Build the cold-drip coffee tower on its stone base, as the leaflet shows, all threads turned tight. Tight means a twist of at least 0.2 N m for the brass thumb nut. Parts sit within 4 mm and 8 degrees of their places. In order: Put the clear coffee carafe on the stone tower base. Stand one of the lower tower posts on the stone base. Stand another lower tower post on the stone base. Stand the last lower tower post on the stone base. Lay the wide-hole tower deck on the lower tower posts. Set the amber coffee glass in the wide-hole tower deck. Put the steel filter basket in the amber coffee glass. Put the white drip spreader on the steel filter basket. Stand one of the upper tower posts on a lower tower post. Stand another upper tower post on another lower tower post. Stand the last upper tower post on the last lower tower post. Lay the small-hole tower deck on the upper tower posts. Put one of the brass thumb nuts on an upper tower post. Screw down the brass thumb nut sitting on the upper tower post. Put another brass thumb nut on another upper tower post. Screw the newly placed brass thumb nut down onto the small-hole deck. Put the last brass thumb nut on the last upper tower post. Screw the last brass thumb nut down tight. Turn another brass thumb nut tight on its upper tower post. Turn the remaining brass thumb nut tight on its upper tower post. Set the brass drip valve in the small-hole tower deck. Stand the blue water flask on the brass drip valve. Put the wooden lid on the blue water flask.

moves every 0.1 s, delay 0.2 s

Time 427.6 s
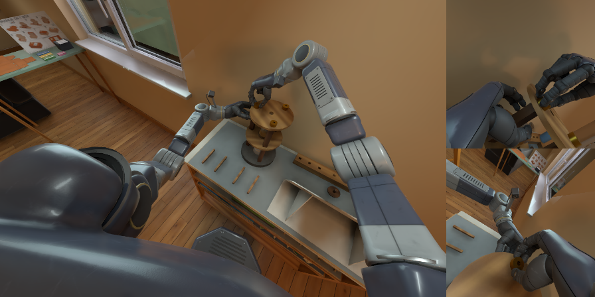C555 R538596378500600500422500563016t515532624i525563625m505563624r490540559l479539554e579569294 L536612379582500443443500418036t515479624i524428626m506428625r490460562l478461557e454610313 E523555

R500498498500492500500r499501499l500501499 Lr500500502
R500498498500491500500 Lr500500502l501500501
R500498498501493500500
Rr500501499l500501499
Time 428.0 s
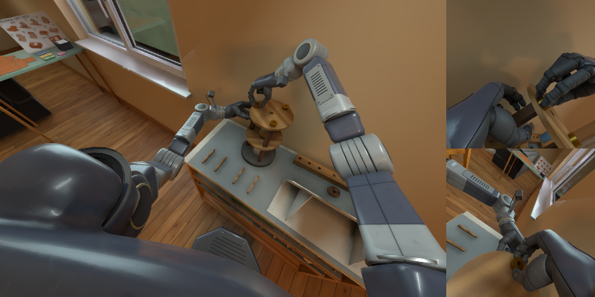C555 R538596378500600500417500555016t514532624i525563625m505564625r490541557l479540552e576566295 L536612379582500443443500418036t515479624i524428626m506428625r490460565l478461559e454610313 E523555

R500498498500499500500
hold
hold
hold
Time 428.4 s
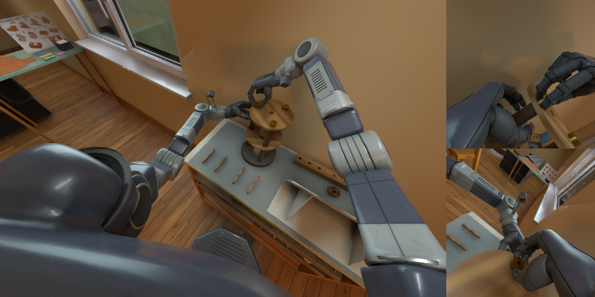C555 R537596379500600500414500551016t514532624i525563625m505564625r490542556l478541551e575566295 L536612379582500443443500418036t515479624i524428626m506428625r490460566l479461560e453610313 E523555

hold
hold
hold
R500497497
hold
R500498498
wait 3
R500498498500502500500
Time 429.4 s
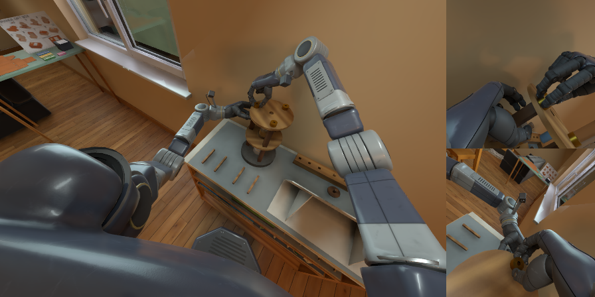C555 R537596378500600500414500551016t514532624i525563625m505564625r490542556l478541551e575566295 L536612379582500443443500418036t515479624i524428626m506428625r490460566l479461560e453611313 E523555

R500498497500504500500
R500498497500504499500
Re502497499
R500498498500501500500
hold
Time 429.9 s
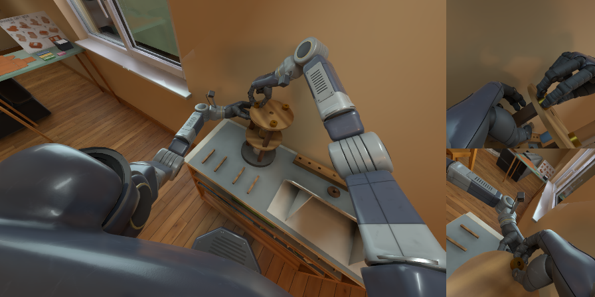C555 R537596378500600500417500555016t513532624i525563625m505564625r490542556l478541551e577566294 L536612379582500443443500418036t515479624i524428626m506428625r490460566l479461560e453611313 E523555

hold
hold
R500501498 Lt500492500i500510499m500508500
R500503498 Lt500489500i500513499m500512500
R500504498t506531487i496482493r500501499l500501500 Lt500489500i500509500
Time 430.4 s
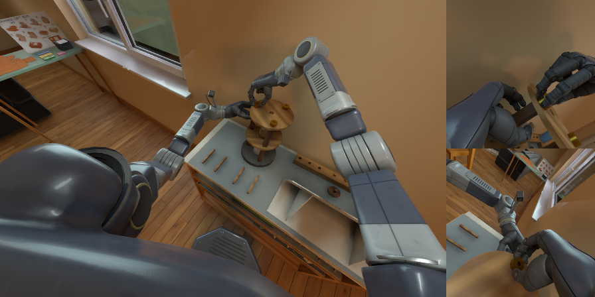C555 R537596378500600500417500556016t513532624i525563625m505564625r490542556l478541551e577566294 L536611379582500443443500418033t515477624i524430626m506430625r490460566l479461560e453611313 E523555

R501506498500501500500 Lt500497500i500504500
R501506498500507499500 Lt500501500i500501500m500502499
R501506498500514499500 Lt501489496i499507497m499508496r500500499l500500499
R502505498499517500500 Lt503476491i498513495m499513494r500500497l500500497
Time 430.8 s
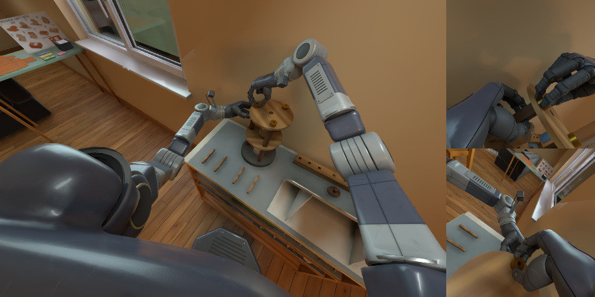C555 R537597379500600500418499557016t514532624i524563625m505563624r490543556l478542551e578568294 L536611380582500443443500418018t515470624i524437626m507437626r490460566l479461560e454610314 E523555

R502506498499517500500 Lt504468485i497517493m499517491
R501506498499517500500 Lt504469487m499517492r500500497
R501505498499515500500 Lt504470487i497517494r500500497l501499498
R501505498499509499500 Ll501499498
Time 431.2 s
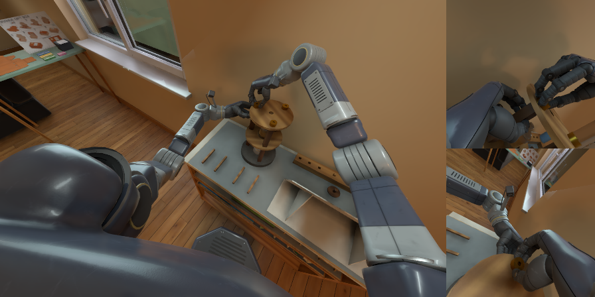C555 R537597379500600501434499575016t514532624i524563625m505563624r490543556l478542551e582572292 L536611379582500443443500418014t515467623i524438625m507438625r491460563l479461557e454610314 E523555

R502505498500504499500 Lm499517492r500500497l501499498
Lr499500497l500500498
Lt504472488l500500498
R501505498499501500500 Lt503473489i498515494m499516493r500499497l500500498
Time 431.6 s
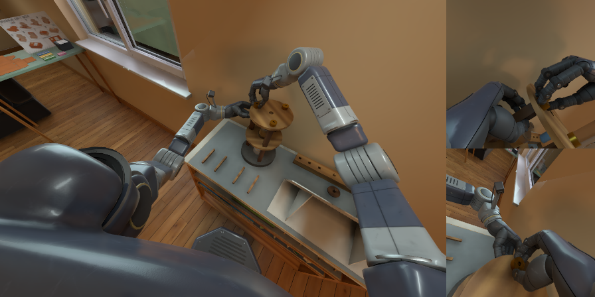C555 R537597379500600501443499582016t513532624i523563625m505563624r490543556l478542551e583573291 L536611379582500443443500418014t515468623i524439625m507438625r491460560l479460555e454610314 E523555

R501505498499507500500 Lt503474489m499515493r500499498l500499498
R501505498499514500500e503500499 Lt503475490
R502505498499516499500 Li497514495m498514493r499499499l500499499
R502505498499517499500 Lt502476491i497513495m498514494l500499499
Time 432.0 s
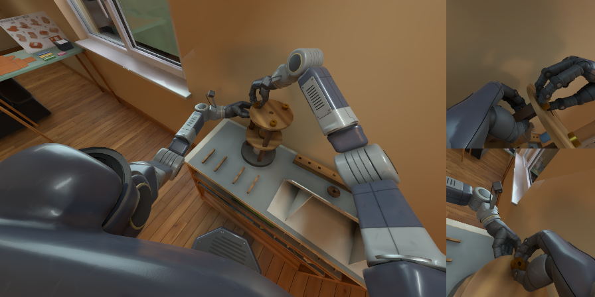C555 R537597379499600501449499586016t513532624i523563625m505563624r490543556l478542551e584573291 L536611379582500443443500418014t515468623i525439625m508439625r490459557l479459552e454610314 E523555

R501506498499517500500 Lr500498499
R501506498499516500500 Lt503477491
R502505498499510499500
hold
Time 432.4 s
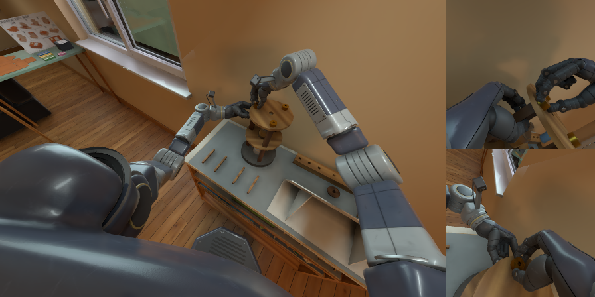C555 R537597379499600501474499597016t514532624i523563625m505563624r490543556l478542551e584573291 L536612379582500443443500418014t515468623i524439625m507438626r490457556l478458551e454610314 E523555

hold
R502504498499507500500
R502502498499514500500
R501502498499517500500
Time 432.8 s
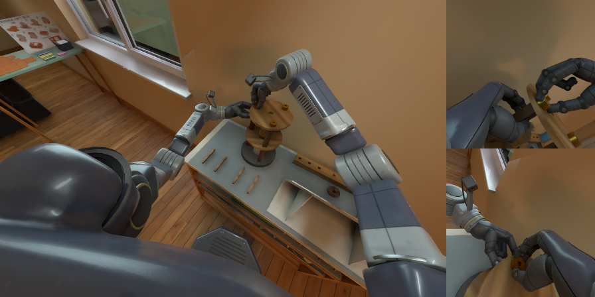C555 R537597379500600501478499598016t514532624i524563625m505563624r490543556l478542551e583573291 L536612379582500443443500418014t515468623i524439625m507438626r490457556l478458551e454610314 E523555

R501502498499517499500
R501502498500517499500
R501502498500516500500
R502502498499510500500
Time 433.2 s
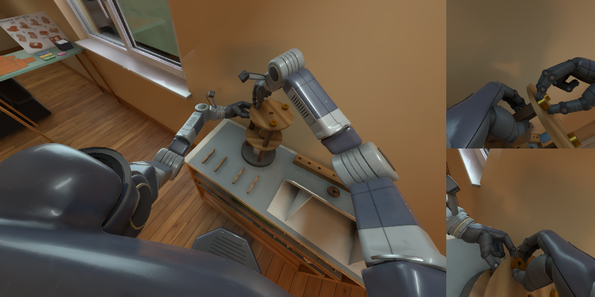C555 R537597378500600500502500600016t514532624i524563625m505563624r490543556l478542551e580572292 L536612379582500443443500418014t515468623i524439625m507439626r490457556l478458551e454610313 E523555

R502502498
hold
hold
R502502498500508499500
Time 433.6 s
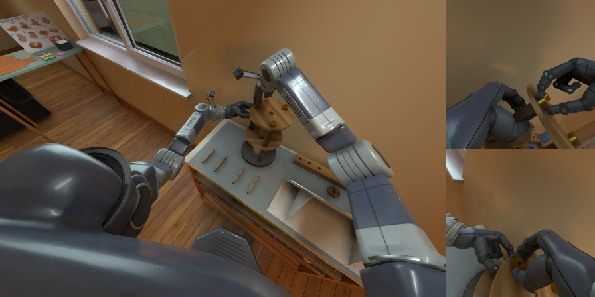C555 R537597378500600500514500599016t514532624i524563625m505563624r490543556l478542551e579572293 L536612379582500443443500418014t515468623i524439625m507439626r490457556l478458551e454610313 E523555

R502502498500515500500e493495504
R501502498499516500500
R501502498499517499500
R502502497500517499500
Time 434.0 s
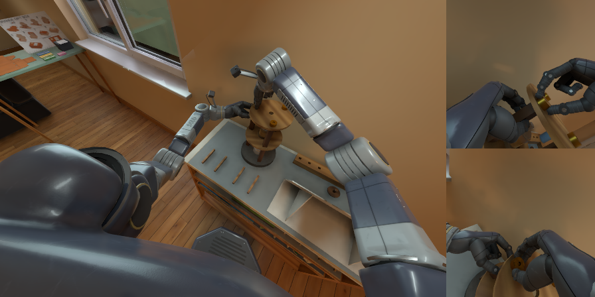C555 R537597378500600500533500594016t514532624i524563625m505563624r490543556l478542551e577570294 L536611379582500443443500418014t515468623i524439625m507439626r490457556l478458551e454610313 E523555

R502502497500516500500
R502502498499510500500
hold
Lt502477491
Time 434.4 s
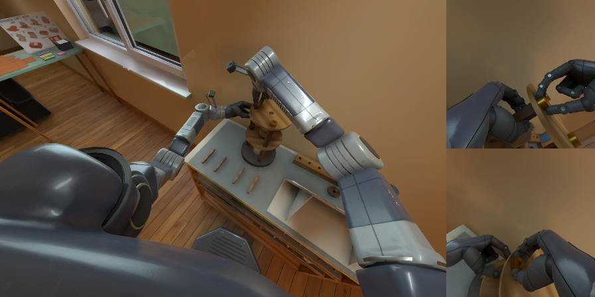C555 R537597378500600501549500587016t513532624i524563625m505563624r490543556l478542551e572568296 L536611379582500443443500418014t515468623i524439625m507439626r490457556l478458551e454610313 E523555

hold
R502502497500502500500
R502501497500508500500
R502501497499514500500
R501501498499516500500
